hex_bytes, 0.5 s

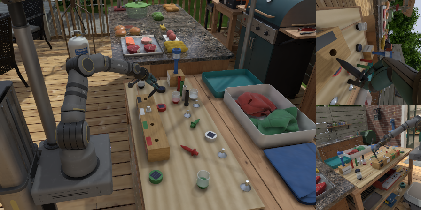R -2 695 1244, 66 75 -5, 8 0 100, 6, tips 13 26 104, 14 50 105, 6 38 53. Base. Camera 872, 0 55 84, 100 0 0

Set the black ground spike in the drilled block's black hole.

9817F16F57D77F3822FFF80E8017FD800800800800800800800800800
